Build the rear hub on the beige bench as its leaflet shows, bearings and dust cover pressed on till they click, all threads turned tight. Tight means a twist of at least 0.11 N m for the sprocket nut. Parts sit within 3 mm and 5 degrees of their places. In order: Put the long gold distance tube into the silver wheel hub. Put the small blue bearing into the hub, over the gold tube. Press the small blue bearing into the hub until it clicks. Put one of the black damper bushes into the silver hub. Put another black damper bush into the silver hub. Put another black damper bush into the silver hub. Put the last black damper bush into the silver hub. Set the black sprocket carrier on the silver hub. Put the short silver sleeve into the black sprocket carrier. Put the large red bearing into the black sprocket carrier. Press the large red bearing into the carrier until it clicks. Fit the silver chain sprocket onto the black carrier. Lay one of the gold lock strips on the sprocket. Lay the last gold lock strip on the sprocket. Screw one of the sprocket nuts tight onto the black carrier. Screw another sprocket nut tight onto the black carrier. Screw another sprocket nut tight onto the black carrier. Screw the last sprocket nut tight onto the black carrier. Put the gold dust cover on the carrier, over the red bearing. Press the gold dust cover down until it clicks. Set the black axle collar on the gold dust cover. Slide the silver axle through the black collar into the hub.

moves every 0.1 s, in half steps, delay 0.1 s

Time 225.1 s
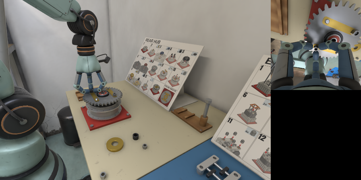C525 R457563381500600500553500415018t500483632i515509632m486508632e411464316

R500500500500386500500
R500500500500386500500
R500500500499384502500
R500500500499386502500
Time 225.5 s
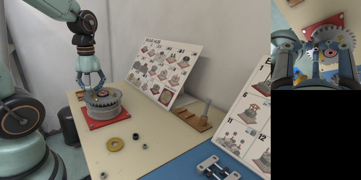C525 R457563381501600500599499485018t500483632i515509632m485508632e412464317

R500500500500386500500
R500500500502386501500
R500500500502388501500
R500500500500386500500
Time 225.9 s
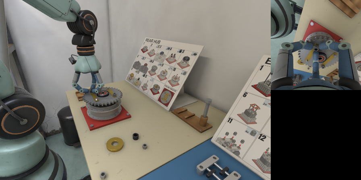C525 R457563381500600500576500565018t500483632i515509632m485508632e411464316

R500500500500386500500
R500500500500386500500
R500500500500384500500
R500500500500386500500
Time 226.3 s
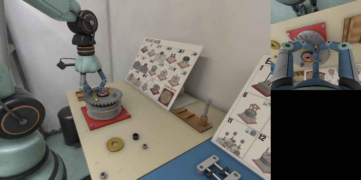C525 R457563381500600500501500600018t500483632i515509632m485508632e411464316

R500500500500384500500
R500500500500384500500
R500500500500384500500
R500500500500388500500
